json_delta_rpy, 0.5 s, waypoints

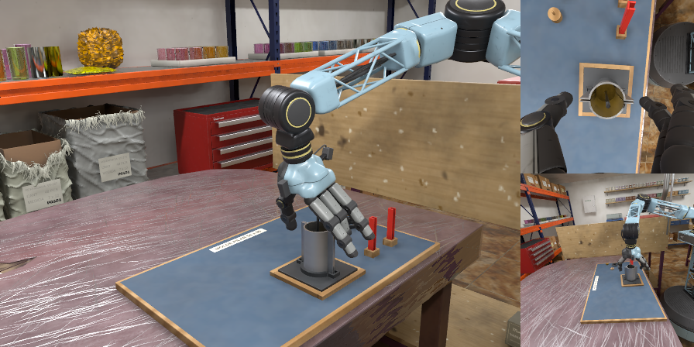R 701 211 128, -6 -28 -96, -99 10 3, 119, tips 0 -74 177, 30 110 168, 0 69 178, -30 111 167. Base. Camera 200 962 523, 63 -72 -29, -76 -65 -3

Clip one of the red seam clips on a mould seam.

{"arm": {"position": {"x": -1.0, "y": -5.4, "z": 21.9}, "grip": 0.67, "thumb": {"thumb_x": 0.0, "thumb_y": 10.7, "thumb_z": -0.7}, "index": {"index_x": 0.0, "index_y": 14.0, "index_z": -11.0}, "middle": {"middle_x": 0.0, "middle_y": -8.9, "middle_z": -0.1}, "ring": {"ring_x": 0.0, "ring_y": 13.0, "ring_z": -10.0}}, "base": {"forward": 0.1, "left": 0.0, "turn_left": 0.0}}
